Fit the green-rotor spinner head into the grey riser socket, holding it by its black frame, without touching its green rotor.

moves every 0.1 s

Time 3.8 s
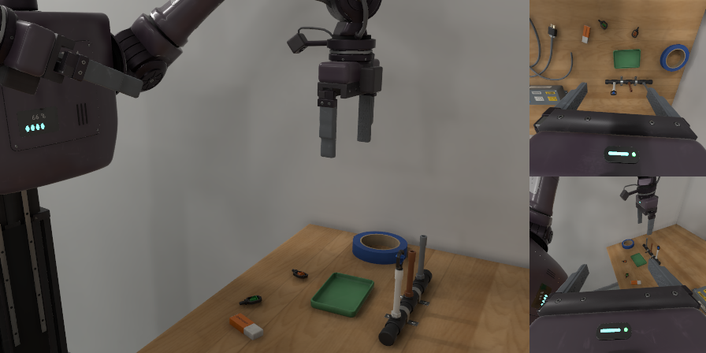C517 R451517409562539568570510430110e344531349 L529547443500600500558500582110e490469508

R499500501 L499500501
R499499501
R499497501
R499495502e502496500 Le503498498
R499493502e501493500
R499491502e501490500 Le504495499
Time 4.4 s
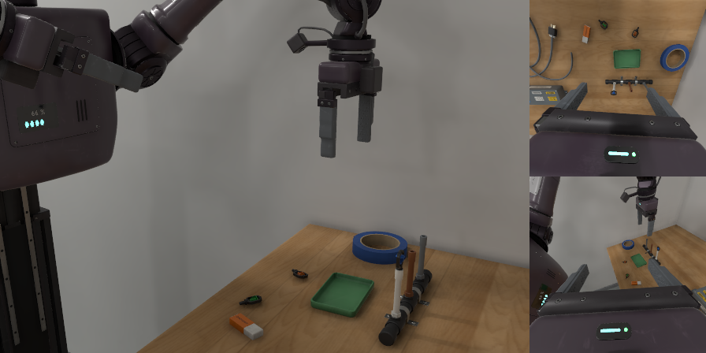C517 R451515409562539568570510430110e345529349 L529547443500600500558500582110e491468508

R498489501e501489500 Le504495499
R498487501e501488500 L500500502e505493499
R499485501e502486500 Le506492498
R499483501e502484499 Le506492498
R499482501e502483499 L499500501e506491498
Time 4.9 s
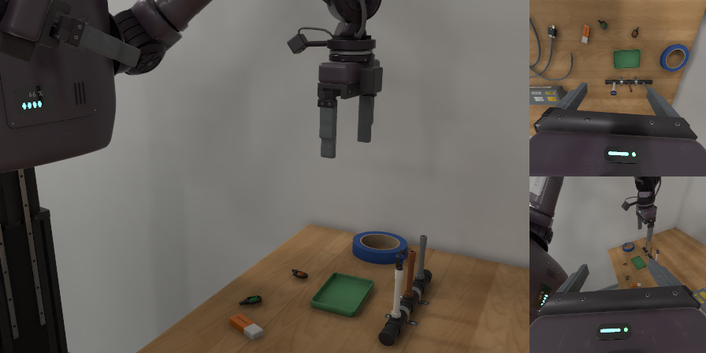C517 R451507409562539568570510430110e344522349 L529547443500600500558500582110e493463509

R499481502e502482499 Le506490498
R499480502e503481499 Le506490498
R499480501e503482499 Le506491497
R499478501e504483499 Le506491497
R499477501e505482499 Le506490497
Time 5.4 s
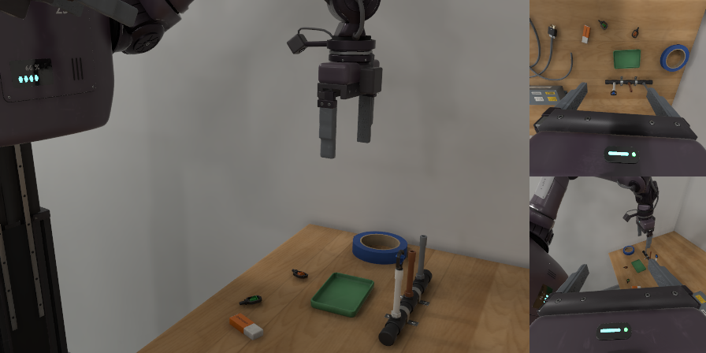C517 R451496409562539568570510430110e345511349 L529547443500600500557500582110e496457509

R499478501e504481499 Le506490497
R498479501e503481499 Le506490496
R498480501e502481500 Le506490496
R499480502e501479500 Le506489495
R499480502e501479500 Le505489495
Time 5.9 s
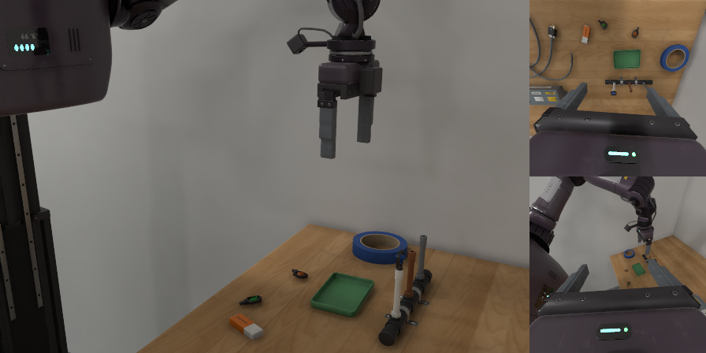C517 R451484409562539568570510430110e345500349 L529547443500600500558500582110e499451508

R499480501e501480500 Le505490495
R499482501e500481500 Le505490495
R498483501e499481500 Le505490494
R498484501e500482500 Le504491494
R499486502e501486500 L499499501e503493495
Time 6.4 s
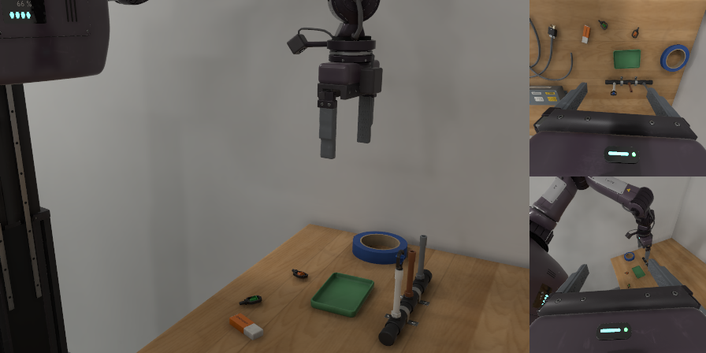C517 R451475409562540568570510430110e344489349 L529547443500600500558500582110e502445506

R499488502e502489499 Le503495496
R498490501e502491499 Le502496496
R498492501e502494499 L500498501e501497496
R499494501e503496499 Le501498497
R499496501
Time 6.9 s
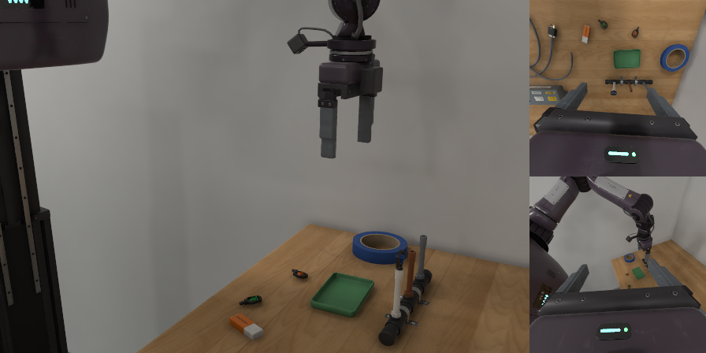C517 R451470409562539568570510430110e344484349 L529547443500600500558500582110e502442505

hold
hold
hold
L497502501499503501460
L495506501499506502460e504508501
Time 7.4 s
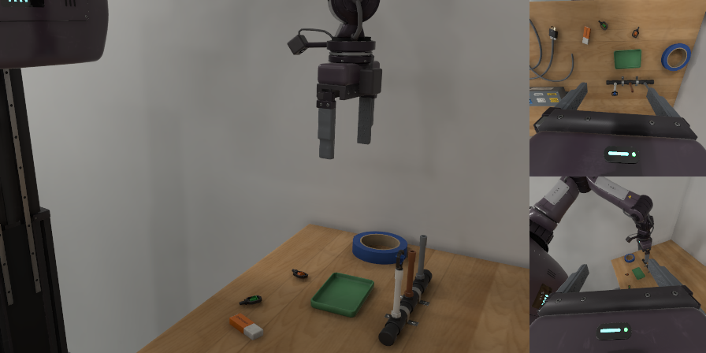C517 R451470409562539568570510430110e344484349 L528548443499600500560501580110e503443505

L493510501498509503460e506514502
L491513501498512504500e506516502
L490516501498515505500e506519502
L489517500497516505460e507524503
L489518501497517506460e506524501
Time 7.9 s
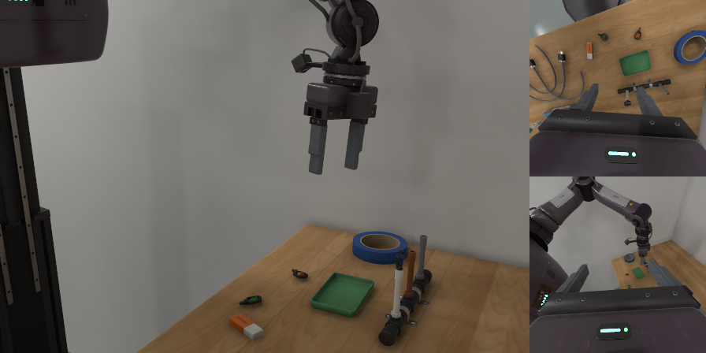C517 R451470409562539568570510430110e344483349 L524557443490599497578510561070e506452508

L488518501497517506500e505524499
L488518501497517506500e504522497
L488518502497517505500
L488518501497517505500
L488517501497517505500
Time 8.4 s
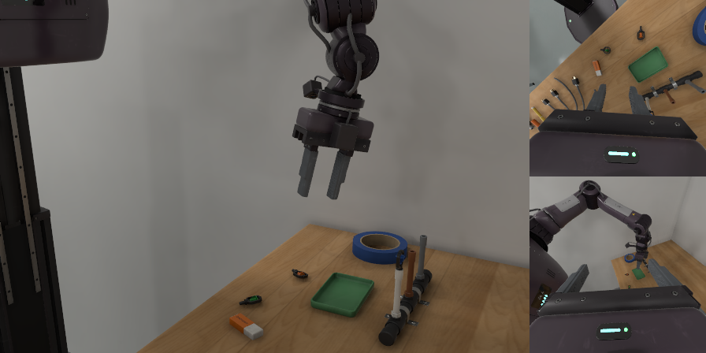C517 R451470409562539568570510430110e344483349 L517567443478597497592522531042e508462507

L489517501496517505500
L489517502496518505500e501516492
L489517504496518504500
L490516504495517504500
L491514504494517503500
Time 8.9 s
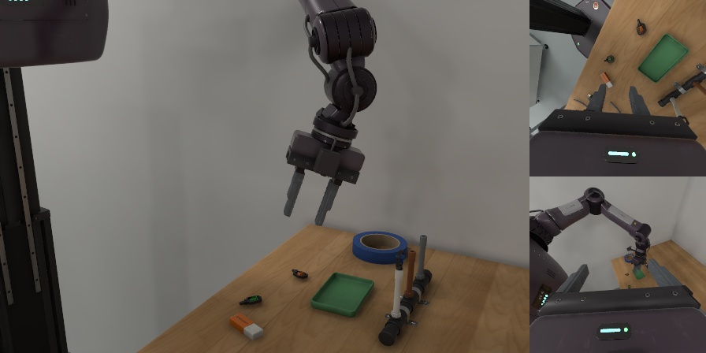C517 R451469409562539568570510430110e344483349 L512577444468595498595532497042e508468503

L491514504494517503500e500514497
L491514504493516502500
L492513506493516502500
L493511506492517502500
L493512506492516501500e500512503
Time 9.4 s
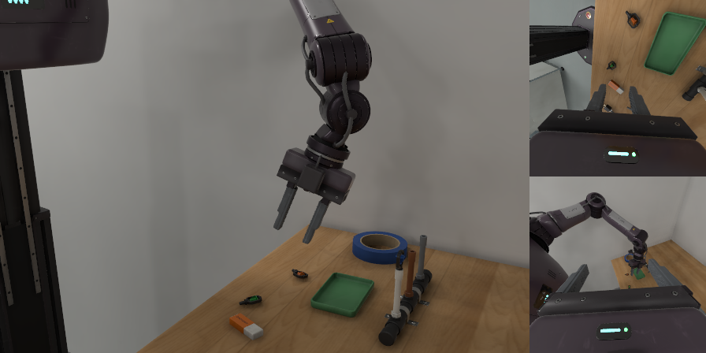C517 R451469409562539568570510430110e345484349 L508585446464593497587533462042e508473504

L493510507491516501500
L494510508490516501500
L494509507490515501500
L495509507490514500500e499511511
L495509507489515500500
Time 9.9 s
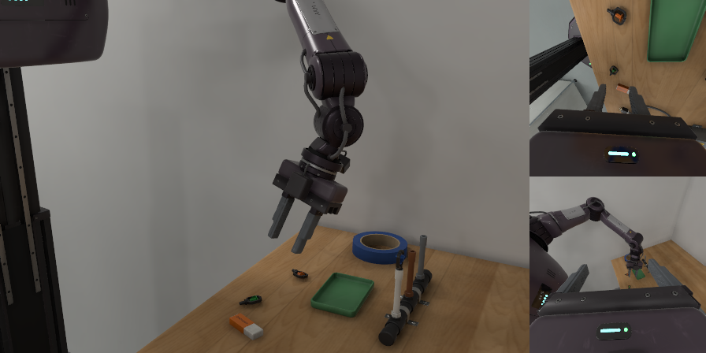C517 R451469409562539568571510430110e344483349 L505590450460591490571524433042e508478510

L494510507489515500500
L493511506489515500500
L491513506490515500500
L491514504490514500500e499513501
L490516502491513500500e498515499
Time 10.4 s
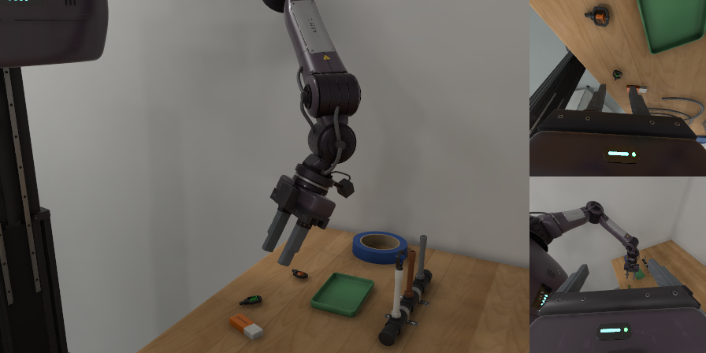C517 R451469409562539568570510430110e344483349 L501597452457589485550510414042e508482513

L488520500492511500500
L487521497493509500500
L489518497495506500500
L491513497497504500500
L495507499499503500500
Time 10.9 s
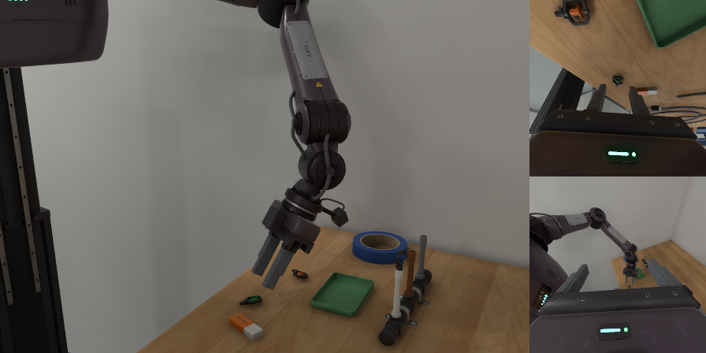C517 R451469409562539568570510430110e344484349 L496607450453587482536500407042e506489510

hold
L499500501
hold
hold
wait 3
L499498501
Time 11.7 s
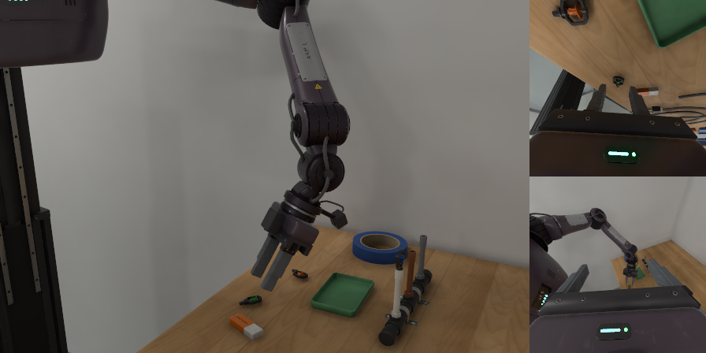C517 R451469409562539568570510430110e344484349 L495608451453587483535500406042e506490510

hold
hold
hold
L496506500499500500500
L493513498
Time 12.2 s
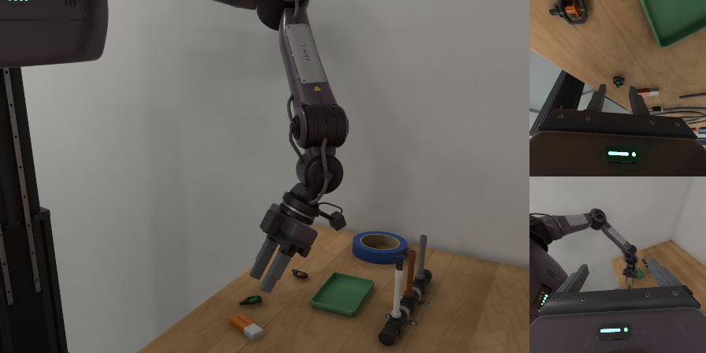C517 R451469409562539568570510430110e344484349 L494610450453587482535500406042e506490510

L492515497
L492513497
L494509498
L495506500
L498503501
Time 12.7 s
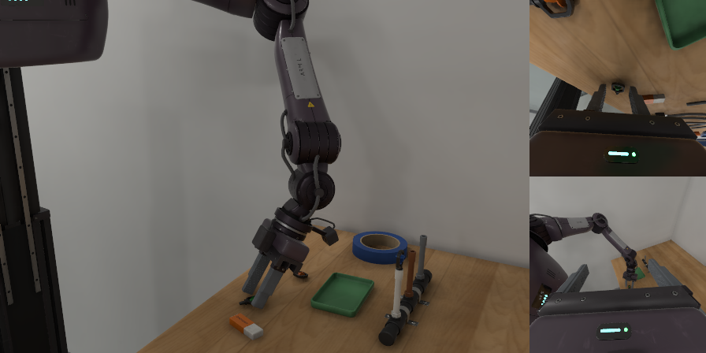C517 R451469409562539568570510430110e344484349 L491615449453587482535500406042e504495507

L499501501
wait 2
L499499501500500500460
L499499501500500500460
L500499501500500500460
hold
L499500501500500500462
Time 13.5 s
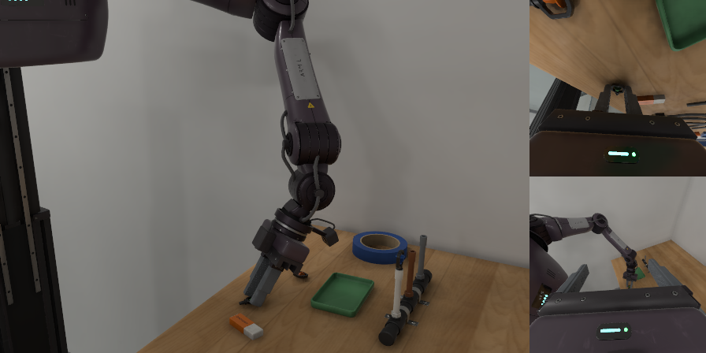C517 R451469409562539568570510430110e344484349 L491615449453587482535500406024e504495507

hold
hold
hold
hold
hold
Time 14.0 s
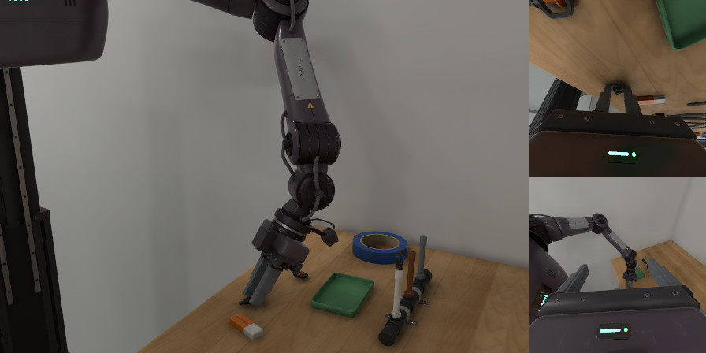C517 R451469409562539568570510430110e344484349 L491615449453587482535500406023e504495507

L501492501500500498500
L503484501501500495500
L507476502503501493500
L511470503504502491500
L520467504506502488500
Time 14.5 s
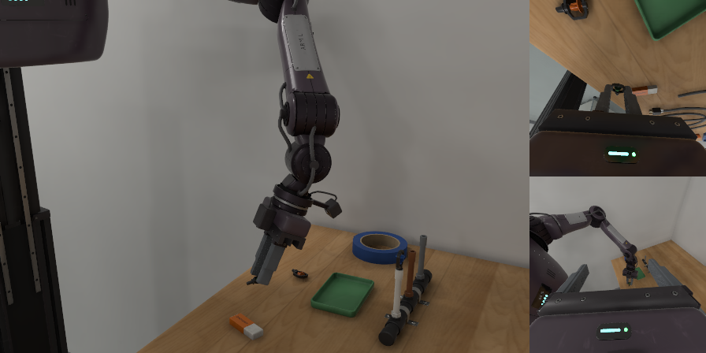C517 R451469409562539568571510430110e344484349 L495606450462592486534500406023e507487510

L528467506508502487500e505479498
L533468507510503487500
L535469507511504486500
L536470507511503485500
L536472508511503486500
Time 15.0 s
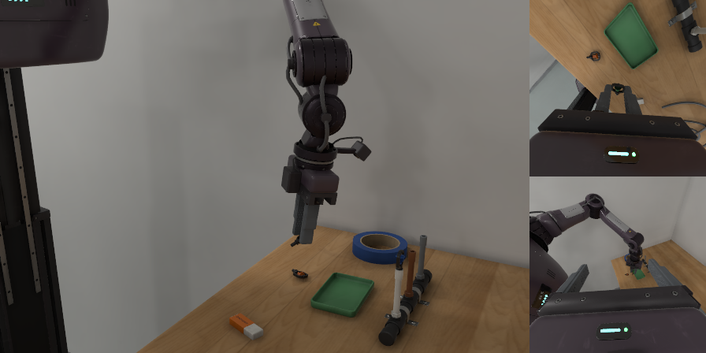C517 R451469409562539568570510430110e344484349 L515587453490599506529509405023e508474508

L536474507511503486500
L537475507510503484500
L535478507508504483500
L534482506506504483500
L532485505505503483500e499499492
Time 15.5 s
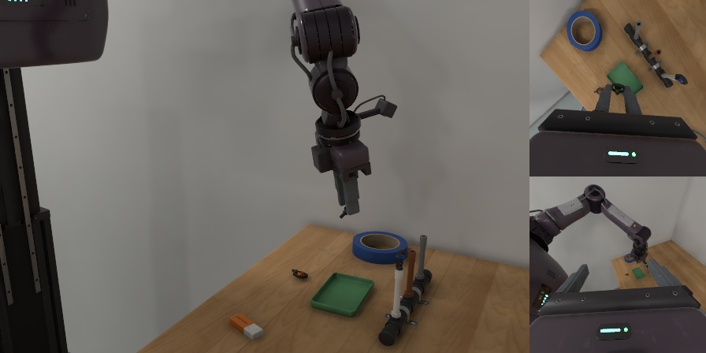C517 R451469409562539568570510430110e344484349 L535575456522595521527515405023e507466500

L530488505504503483500
L528492505502504483500
L527494504501505482500e500503498
L525496503500505482500e501509502
L523498503499505482500e502512504
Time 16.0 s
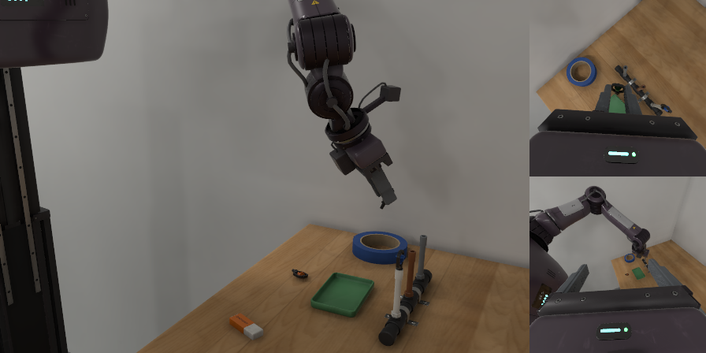C517 R451469409562539568570510430110e344484349 L551571457553582521524509403023e508467500

L523500502499505482500e501516505
L522501502499505483500e500517505
L521502502499504484500e501517504
L520504503499504485500e500517504
L517509503499503487500e500519504
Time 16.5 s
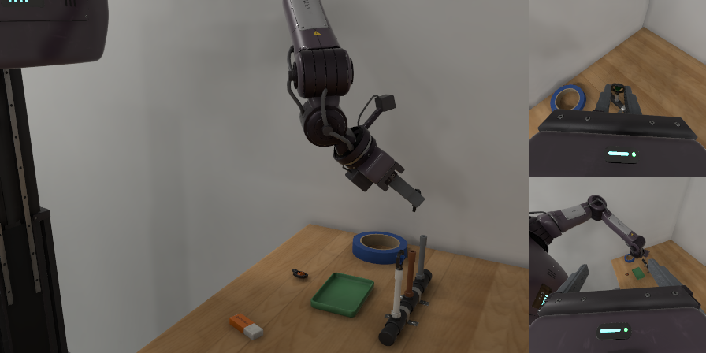C517 R451469409562539568570510430110e344484349 L563573458577563514517501401023e508475503

L514513502499502490500e499519501
L509514502500502494500e497517498
L505512501501501497500e499512497
L502506501e499507497
L500502501
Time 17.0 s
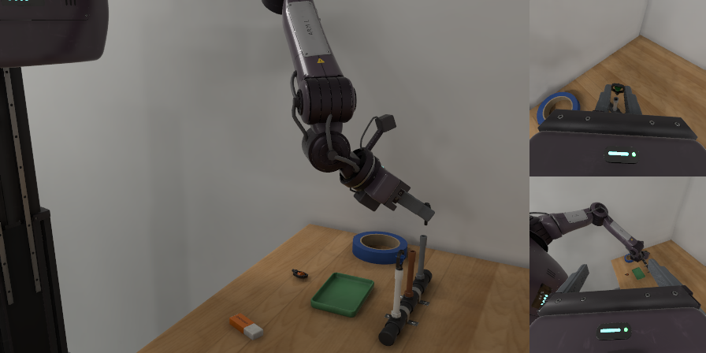C517 R451470409562539568570510430110e344483349 L567579458582556513516501401023e507483504

L499500501
hold
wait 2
L499504501
L498508502500500501500
L498509502
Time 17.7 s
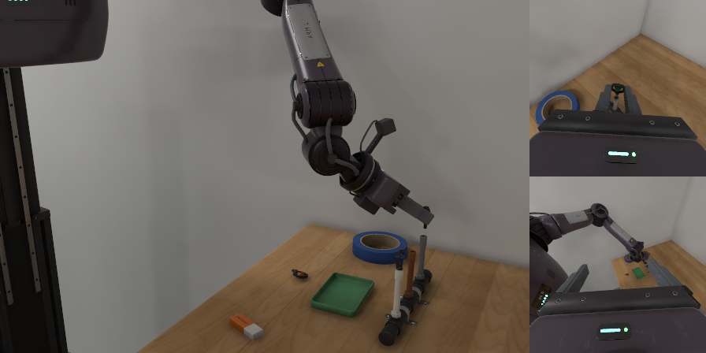C517 R451469409562539568570510430110e344484349 L567581458581557513516501401023e507484503

L499508501
L499505501
L499503501
L499502501
L499502501
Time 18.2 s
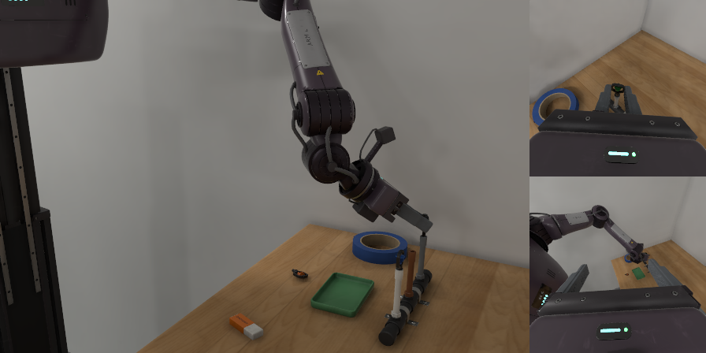C517 R451469409562539568570510430110e344483349 L566585459581557513516501401023e506486502

L499502501
L499503501
hold
hold
L499503501
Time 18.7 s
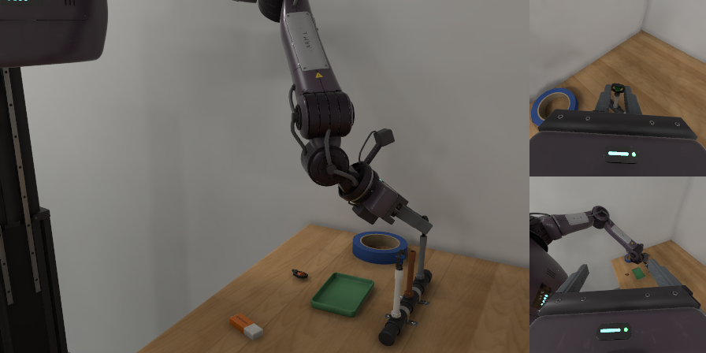C517 R451469409562539568570510430110e344484349 L566585458582556513516501401023e506486501

L499504501
L499505501
L499506501
L499506501
L499507501e499506502
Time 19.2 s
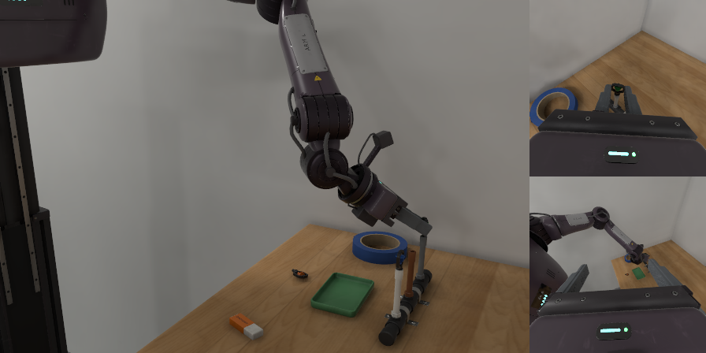C517 R451469409562539568571510430110e344484349 L566586458582555514516501401023e506487501

L499509501e499507504
L499509502e499506503
L499508501
L499508501
hold
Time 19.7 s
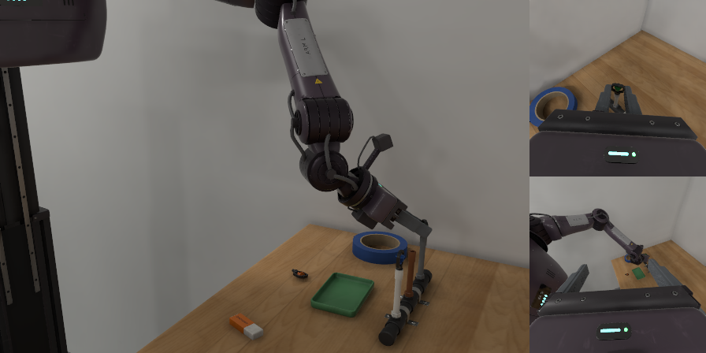C517 R451469409562539568570510430110e344484349 L566587458582555514516501401023e505490502

hold
hold
L499505501
L499502501
L499500501
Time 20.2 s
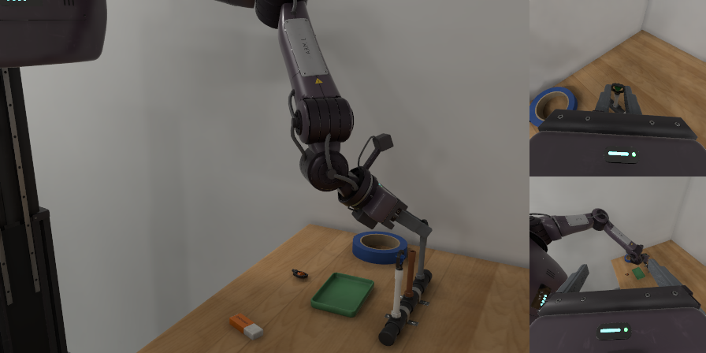C517 R451470409562539568570510430110e345484349 L566587458582556514516501401023e506489502

L498498501
hold
hold
hold
hold
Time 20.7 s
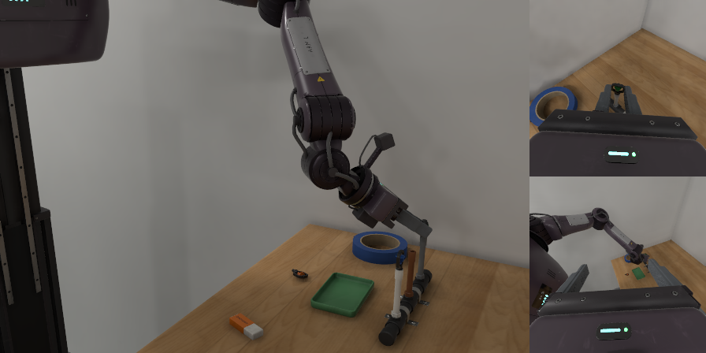C517 R452469409562539568570510430110e344484349 L566587458581557513516501401023e506489503

L499499501
L499500501499500500527
hold
hold
hold
hold
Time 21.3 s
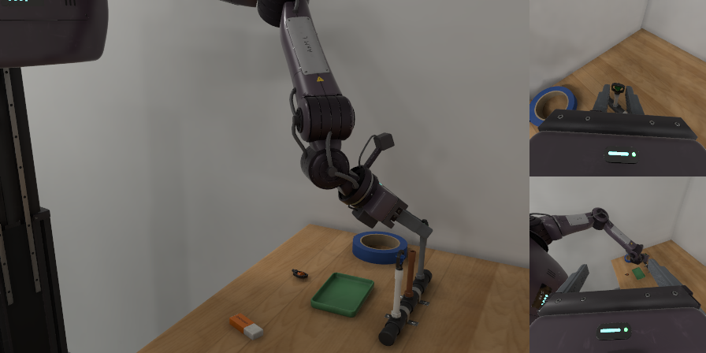C517 R451469409562539568570510430110e344484349 L566587458581557513516500401035e506489503

hold
L499499501
hold
L498498501
L493494500
L488487499
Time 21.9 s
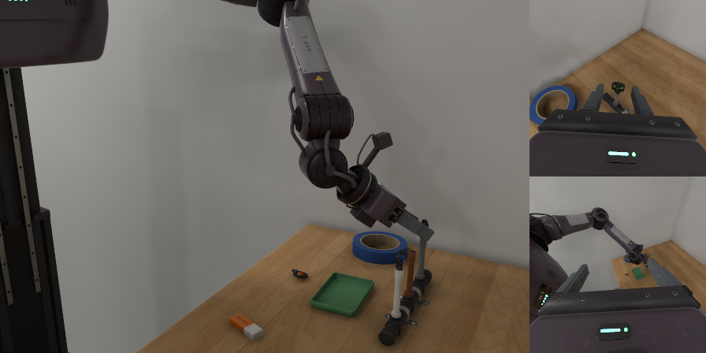C517 R451469409562539568570510430110e344484349 L565586458581557513515500401050e506488504

L483479498
L479473498
L478468498
L479466497
L482468498e500497501
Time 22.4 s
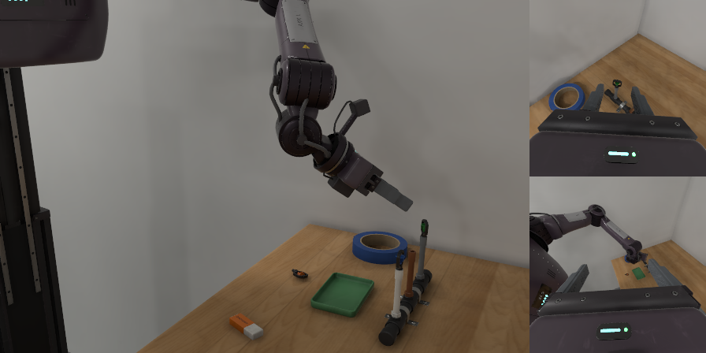C517 R451469409562539568571510430110e344484349 L554571457581557512515500401050e507485510

L485473499e500497497
L489479498e500497494
L492486499e501492490
L495493500e501493491
hold
